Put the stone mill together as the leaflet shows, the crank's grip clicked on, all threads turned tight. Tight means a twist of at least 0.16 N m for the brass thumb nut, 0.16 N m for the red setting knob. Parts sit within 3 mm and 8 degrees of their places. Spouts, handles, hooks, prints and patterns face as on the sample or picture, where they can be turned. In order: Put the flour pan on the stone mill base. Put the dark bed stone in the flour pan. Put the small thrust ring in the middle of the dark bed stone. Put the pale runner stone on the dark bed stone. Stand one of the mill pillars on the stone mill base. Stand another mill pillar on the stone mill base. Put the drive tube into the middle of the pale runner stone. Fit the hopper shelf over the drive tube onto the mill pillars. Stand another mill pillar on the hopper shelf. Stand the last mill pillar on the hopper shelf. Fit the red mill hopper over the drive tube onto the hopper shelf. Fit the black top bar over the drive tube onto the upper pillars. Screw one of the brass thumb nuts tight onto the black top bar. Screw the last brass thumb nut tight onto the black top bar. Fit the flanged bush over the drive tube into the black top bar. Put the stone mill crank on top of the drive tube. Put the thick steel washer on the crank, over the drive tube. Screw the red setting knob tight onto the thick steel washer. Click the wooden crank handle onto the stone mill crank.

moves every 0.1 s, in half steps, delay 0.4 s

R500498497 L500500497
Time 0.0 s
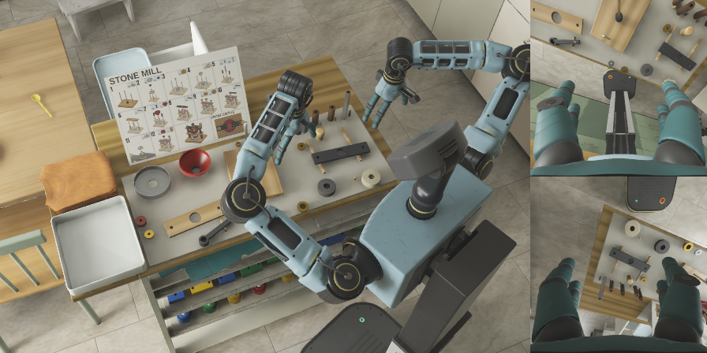C556 R586842535500600500427500432112t519434631i519566631m481566631r481434631e661782520 L517828495500600500573500568112t519566631i519434631m481434631r481566631e487790426

hold
R503496500500498500500
R508496503500496503500e508502496 L501498496
R515492509500492503500e516504492
R522490514501488506500e521508489 L501498496
R528488516501484506500e525512487
R531486519499480507500e529514485
R532486520498474509500e532518485
R534488521497468513500e535526484
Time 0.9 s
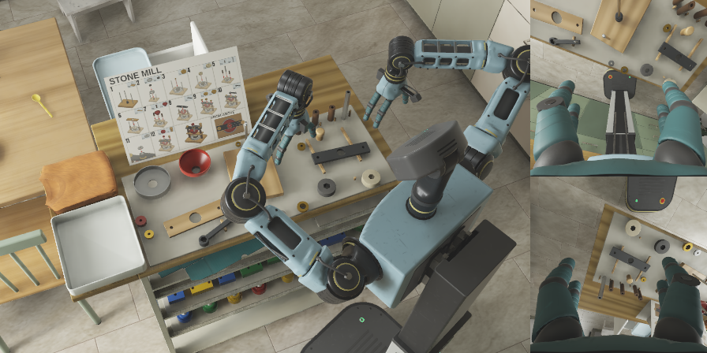C556 R587841536498600500429499430112t519434631i519566631m481566631r481434631e664783519 L517828495500600500573500568112t519566631i519434631m481434631r481566631e487790426

R535492520498462516500e537536485
R533494516496458518500e535542487
R529496512498450519500
R521500509498444522500e526554495
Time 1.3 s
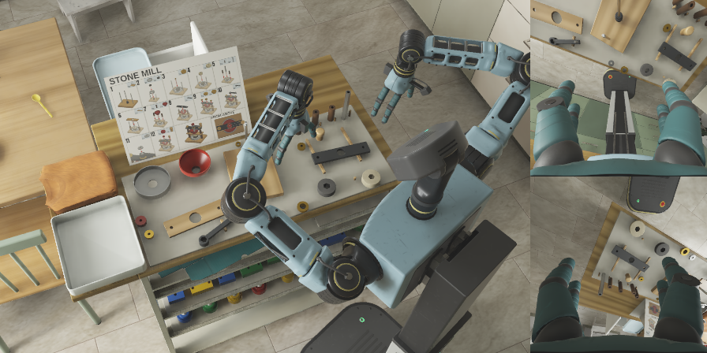C556 R592839540494600499437495423112t519434631i519566631m481566631r481434631e668785517 L517828495500600500573500568112t519566631i519434631m481434631r481566631e487790426

R512504504502436524500e519560502
R500506500503428525500e510562510
R488506496506420528500e502564517
R476504492509412527500e490560525
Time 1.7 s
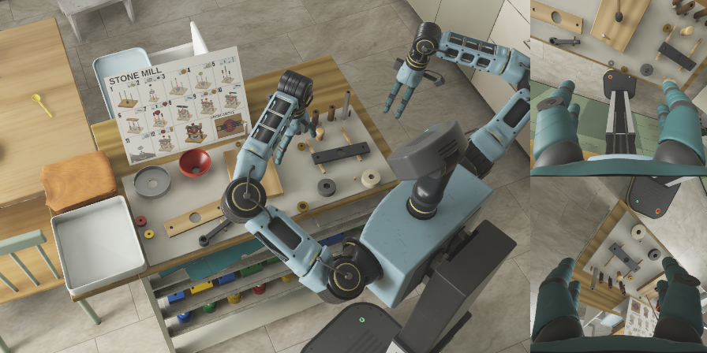C556 R597838543484599494459488410112t519434631i519566631m481566631r481434631e675793514 L517828495500600500573500568112t519566631i519434631m481434631r481566631e487790426

R467502487514406528500e480554532
R459498484516402528500
R455494483520400526500e462538539
R451488482524398524500e455520541 Le502498501
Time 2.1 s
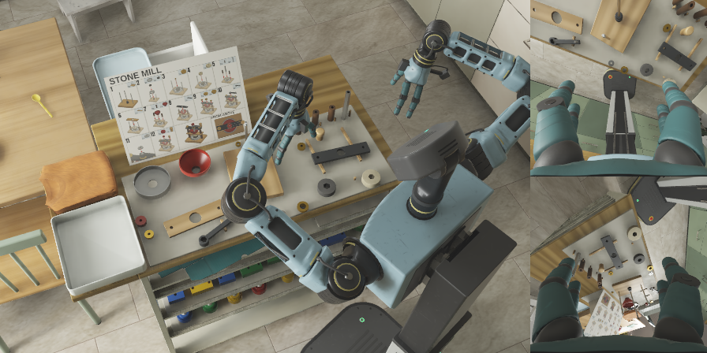C556 R597839544472595484507486401112t519434631i519566631m481566631r481434631e677805516 L517828495500600500573500568112t519566631i519434631m481434631r481566631e487790426

R452484483527398521500e452504539 Le502498501
R455478483529396518500e449490536
R461472485533396513500e450474532
R467470490534402509500e454462527
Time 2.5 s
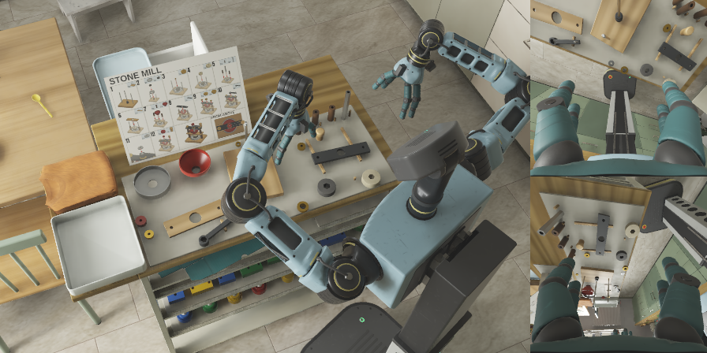C556 R590839542469592476562500422112t519434631i519566631m481566631r481434631e671812522 L517828495500600500573500568112t519566631i519434631m481434631r481566631e487790426

R476468494534410506500e460454519
R484466498532416502500e465448513
R493464502531424499500e471442505
R499464507529430495500e477442500
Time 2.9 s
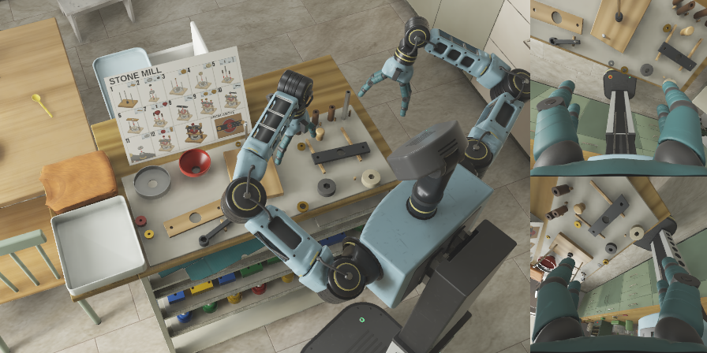C556 R583836540475593474594517472112t519434631i519566631m481566631r481434631e663809528 L517828495500600500573501568112t519566631i519434631m481434631r481566631e487790426

R507464511526438492500e481444495
R511464511525446491500e486448492
R514464511522454492500e491452488
R516466512519462492500e495456486
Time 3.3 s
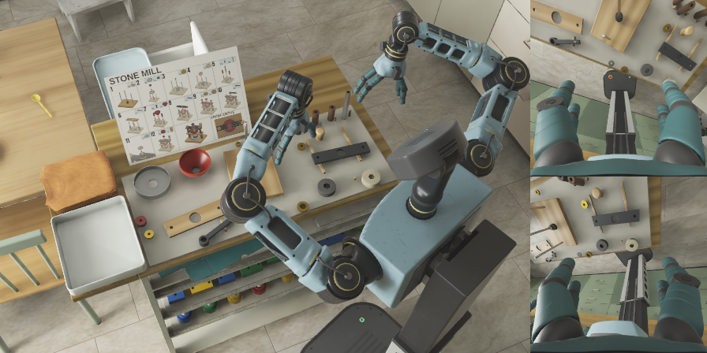C556 R581830540485597482595519524112t519434631i519566631m481566631r481434631e658799529 L517828495500600500573501568112t519566631i519434631m481434631r481566631e487790426

R517470511515470491500e495462486
R515476509512476491500e497468488
R514482505508482493500e497476490
R509486502506488495500
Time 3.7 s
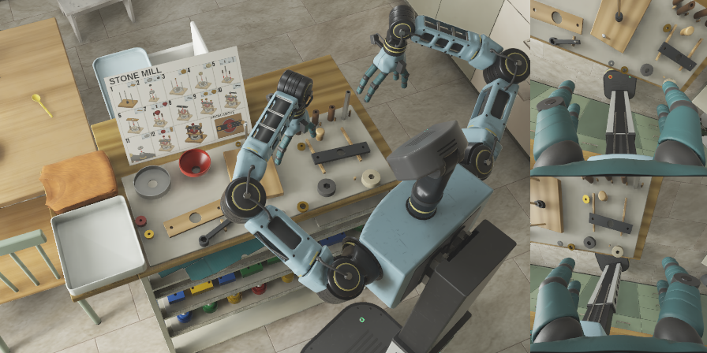C556 R583824543494600493583509555112t519434631i519566631m481566631r481434631e657791527 L517828495500600500573500568112t519566631i519434631m481434631r481566631e487790426

hold
R501496498
hold
hold
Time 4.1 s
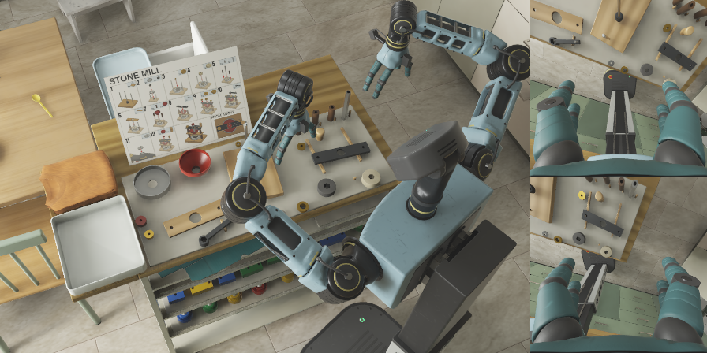C556 R585821545499600498575502566112t519434631i519566631m481566631r481434631e656787526 L517828495500600500573500568112t519566631i519434631m481434631r481566631e487790426

hold
hold
hold
R501498493
hold
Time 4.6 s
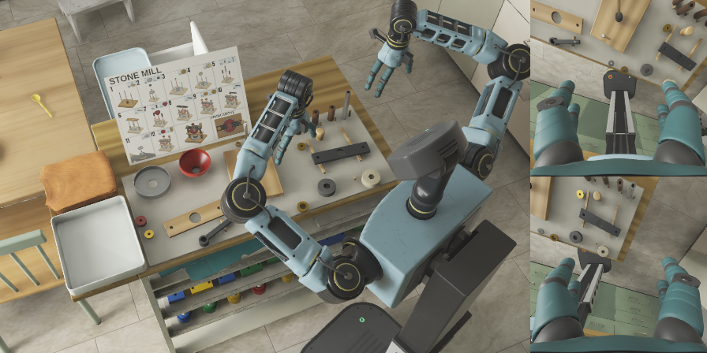C556 R586820546500600500573500568112t519434631i519566631m481566631r481434631e656786525 L517828495500600500573500568112t519566631i519434631m481434631r481566631e487790426

R501498493
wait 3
Lt500488500i500512500m500512500r500488500
hold
Lt500489500i500511500m500511500r500489500
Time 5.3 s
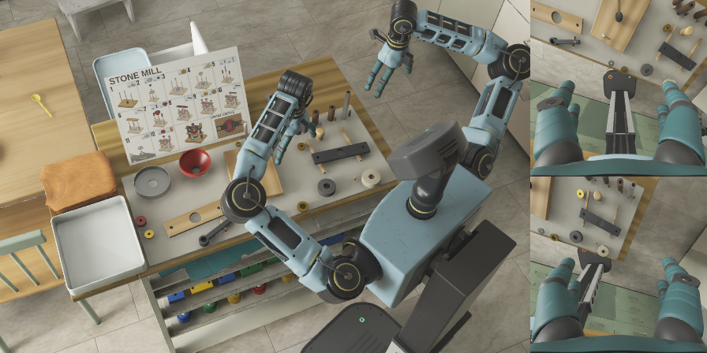C556 R586820545500600500573500568112t519434631i519566631m481566631r481434631e657787525 L517828495500600500573500568112t519566631i519434631m481434631r481566631e487790426

Lt500489499i500510499m500510499r500490499
Lt500489500i500511500m500511500r500489500
Lt500489500i500511500m500511500r500489500
Lt500488500i500512500m500512500r500488500
Lt500488500i500511500m500511500r500489500
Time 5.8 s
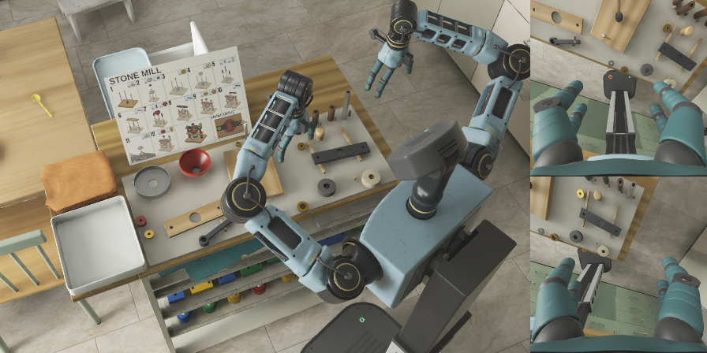C556 R586820545500600500573500568112t519434631i519566631m481566631r481434631e657787525 L517828495500600500573500568092t519554631i519446631m481446631r481554631e487790426

Lt500488500i500511500m500511500r500489500
Lt500488500i500512500m500512500r500488500
Lt500488500i500512500m500512500r500488500
Lt500488500i500512500m500512500r500488500
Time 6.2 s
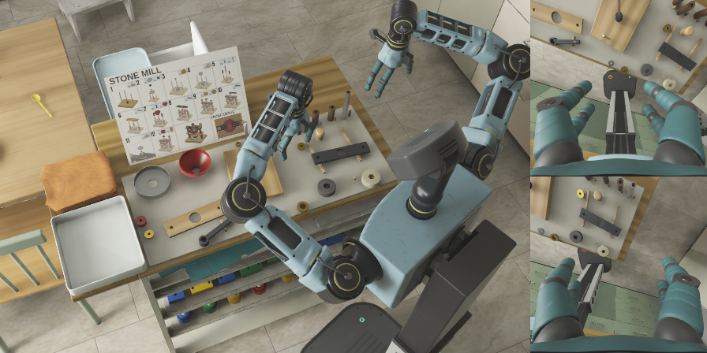C556 R586820545500600500573500568112t519434631i519566631m481566631r481434631e657787525 L517828495500600500573500568061t519537631i519460631m481460631r481540631e487790426

Lt500495500i500513500m500513500r500487500
Lt500495500i500506500m500506500r500494500
Li500506500m500506500r500494500
Lt500491497i500511496m500511496r500489496
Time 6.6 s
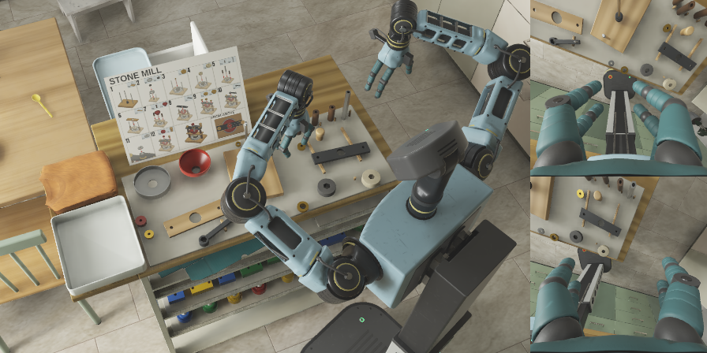C556 R586820545500600500573500568112t519434631i519566631m481566631r481434631e657787525 L517828495500600500573500568033t519522631i519473631m481473631r481527631e487790426

Lt500499499i500502499m500502499r500498499
Lt500501500
Li500497501m500497501r500503501
Li500498501m500498501r500502501
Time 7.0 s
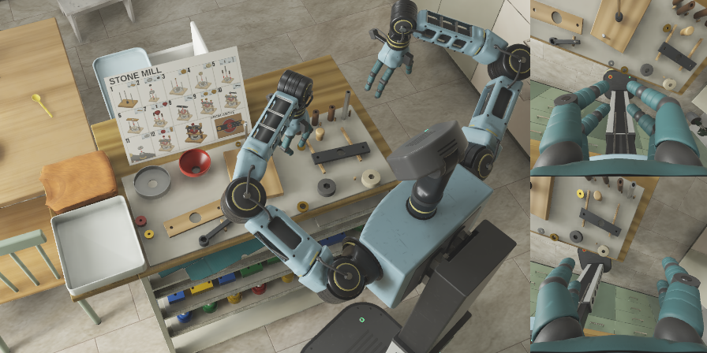C556 R586820545500600500573500568112t519434631i519566631m481566631r481434631e657787525 L517828495500600500573500568018t519517631i519483631m481483631r481517631e487790426

hold
hold
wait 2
L501498493
hold
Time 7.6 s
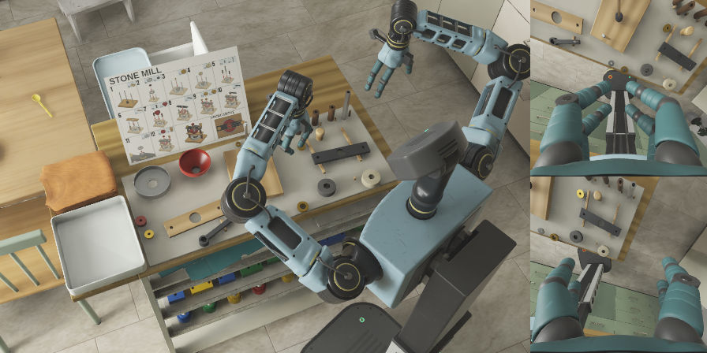C556 R586820545500600500573500568112t519434631i519566631m481566631r481434631e657787525 L517828495500600500573500568019t519517631i519482631m481482631r481518631e487790426

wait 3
B501503498
B504510492
B509521483
B515533474
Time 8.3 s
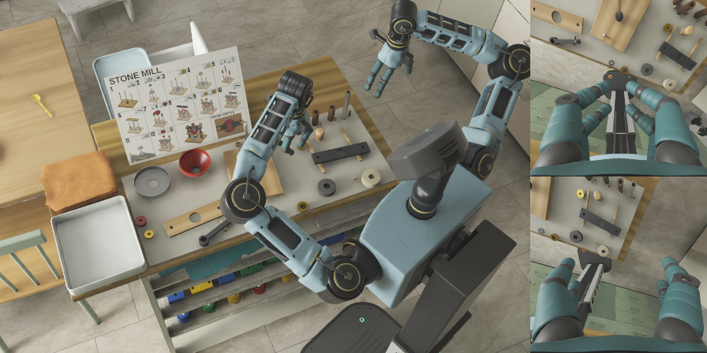C556 R586820545500600500573500568112t519434631i519566631m481566631r481434631e657787525 L517828494500600500573500568019t519517631i519482631m481482631r481518631e487790426

B520543466
B523550460
B526556456
B528559453
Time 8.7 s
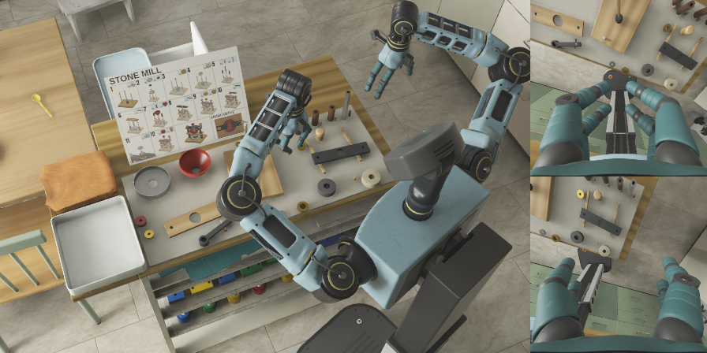C556 R585820544500600500576500565112t519434631i519566631m481566631r481434631e655786522 L515828495499600500575501566019t519517631i519482631m481482631r481518631e483790426

B529560451
B528559452
B526556455
B523550460
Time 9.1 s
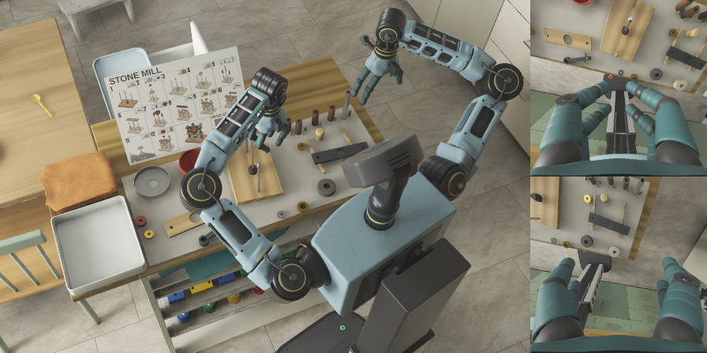C556 R576820537500600500583500556112t519434631i519566631m481566631r481434631e644786509 L500828497500600500583500556019t519517631i519482631m481482631r481518631e464790432

B520542466
B515533474
B510523482
L507498498 B505511491
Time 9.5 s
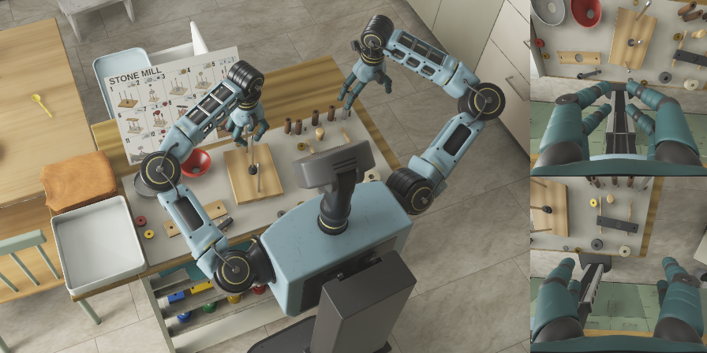C556 R565820530501600500590500543112t519434631i519566631m481566631r481434631e628787490 L484828502500600500590500543019t519517631i519482631m481482631r481518631e437790446

hold
hold
hold
hold
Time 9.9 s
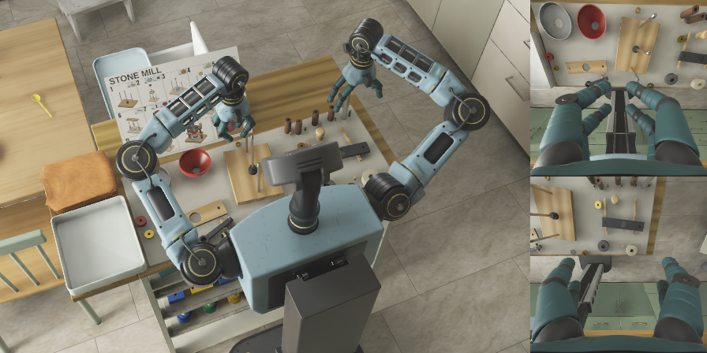C556 R561820528501600500593499538112t519434631i519566631m481566631r481434631e622787485 L478828505500600500592500538019t519517631i519482631m481482631r481518631e428790451

R492498498
hold
hold
hold
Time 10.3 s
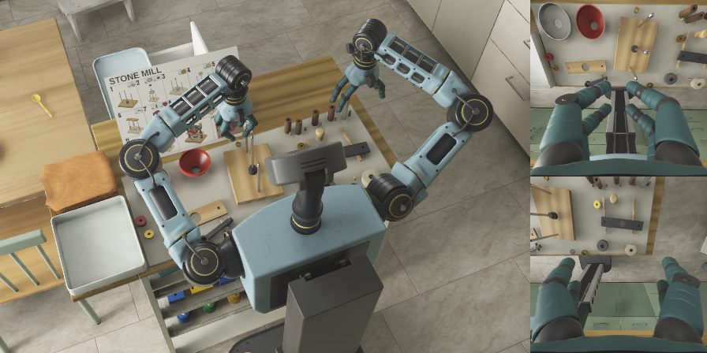C556 R563820528500600500593500538112t519434631i519566631m481566631r481434631e621787485 L480828505499600500592501538019t519517631i519482631m481482631r481518631e428790451

hold
R499504496e497504501 L499506497e502508501
R497518497e497518501 L497520497e500522500
R497538497e497536501 L497538497e500540500
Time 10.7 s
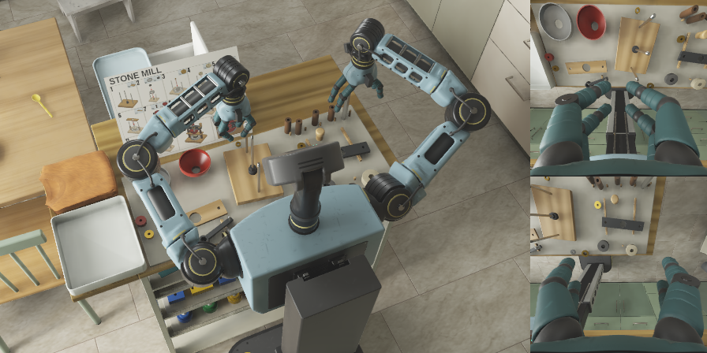C556 R562820528500600500593500538112t519434631i519566631m481566631r481434631e621787485 L479828505500600500592500538019t519517631i519482631m481482631r481518631e428790451

R499554497e499552502 L497554497e499552502
R499564497e501558503 L499564497e499560502
R499560497e499556502 L499560496e499558502
R499554496e499554502 L499554496e499556502
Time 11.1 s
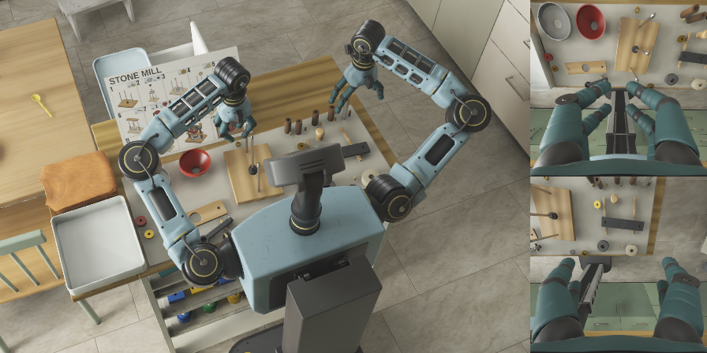C556 R562823528500600500593500538112t519434631i519566631m481566631r481434631e621789485 L479831505500600500592500538019t519517631i519482631m481482631r481518631e427793451

R499542496e497548501 L499542496e502550501
R499526496e496536501 L499528496e504536501
hold
L499502497
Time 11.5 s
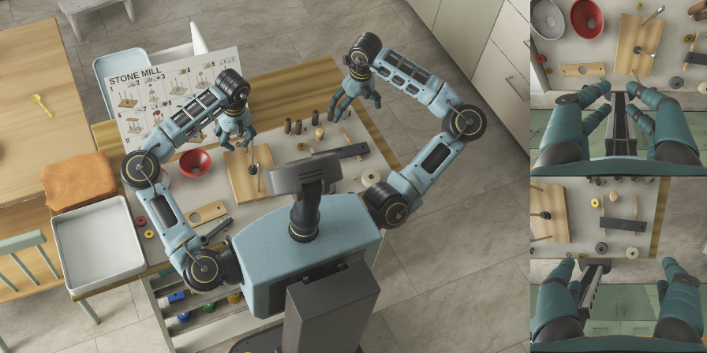C556 R562834528500600500593500538112t519434631i519566631m481566631r481434631e621799485 L479842505500600500592501538019t519517631i519482631m481482631r481518631e427803451

hold
hold
L489508496500496500500
L476516495500490500500
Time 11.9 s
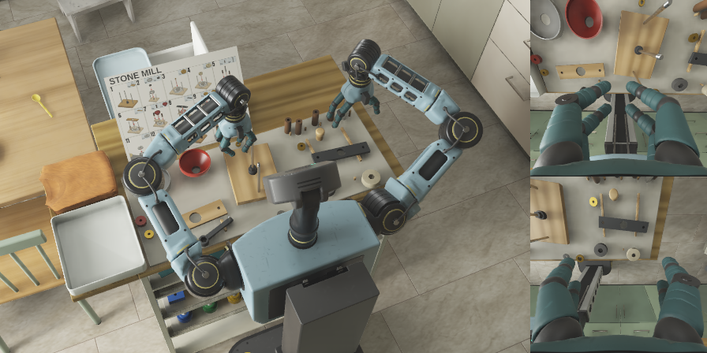C556 R562837528500600500593500538112t519434631i519566631m481566631r481434631e621804485 L479845505500600500592500538019t519517631i519482631m481482631r481518631e427807451

L452532493500482500500
L429546493500472500500
L406560492500464500500
L394570492500458500500
L385576492500454500500
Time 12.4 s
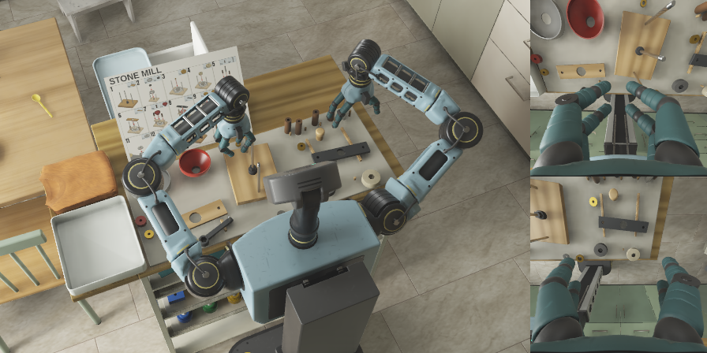C556 R562837528500600500593500538112t519434631i519566631m481566631r481434631e621804485 L477847505500600500591501541019t519517631i519482631m481482631r481518631e425808450

L383578491500452500500
L383578491500452500500
L383576491500454500500
L383578491500454500500
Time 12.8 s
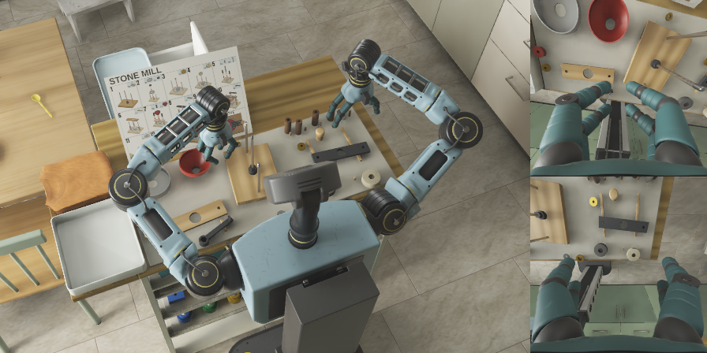C556 R562837528500600500593500538112t519434631i519566631m481566631r481434631e621804485 L461857504500600500580500560019t519517631i519482631m481482631r481518631e414814443

L381576491501454503500
L381578491501452503500
L385576492501454503500
L394570492499456502500e487520475
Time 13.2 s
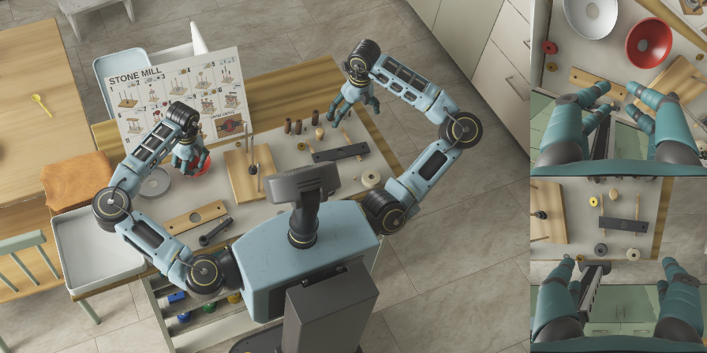C556 R562837528500600500593500538112t519434631i519566631m481566631r481434631e621804485 L441871503501600500560500580019t519517631i519482631m481482631r481518631e406821434

L406562492500462500500
L431546493502472501500
L453530496501482503500
L476514497501490503500
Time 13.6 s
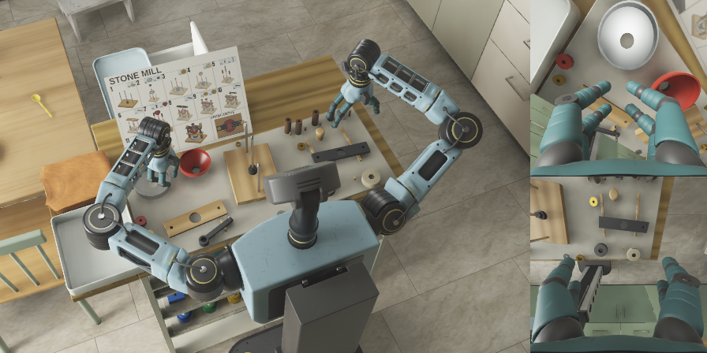C556 R562837528500600500593500538112t519434631i519566631m481566631r481434631e621804485 L423883502501600500539500592019t519517631i519482631m481482631r481518631e403826428

hold
hold
hold
hold
